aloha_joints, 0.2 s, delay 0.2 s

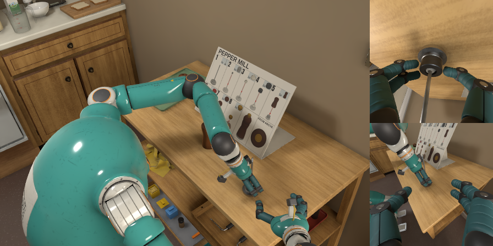R joints 41 55 35 101 115 -97 45, 470 -319 158, 25 89 -37, 96 -27 0, 80, tips 0 -49 146, 12 48 147, -12 48 147. L joints 123 22 -80 95 67 -83 11, 497 -140 26, 42 -10 -90, 3 100 -9, 42, tips 0 30 130, 12 -30 132, -12 -28 131. Torso joints 347. Base. Camera 92 -820 960, 21 74 -64, 94 -33 -8
[2.140, 0.387, -1.404, 1.651, 1.171, -1.454, 0.191, 0.33, 0.000, 0.030, 0.130, 0.012, -0.030, 0.132, -0.012, -0.028, 0.131, 0.709, 0.953, 0.611, 1.771, 2.011, -1.685, 0.784, 0.63, 0.000, -0.049, 0.146, 0.012, 0.048, 0.147, -0.012, 0.048, 0.147, 0.347, 0.000, 0.000, 0.000]

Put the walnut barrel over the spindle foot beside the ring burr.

[2.140, 0.387, -1.404, 1.651, 1.171, -1.454, 0.191, 0.49, 0.000, 0.040, 0.139, 0.012, -0.039, 0.140, -0.012, -0.039, 0.140, 0.709, 0.953, 0.612, 1.771, 2.012, -1.685, 0.784, 0.63, 0.000, -0.049, 0.145, 0.012, 0.048, 0.147, -0.012, 0.048, 0.147, 0.347, 0.000, 0.000, 0.000]
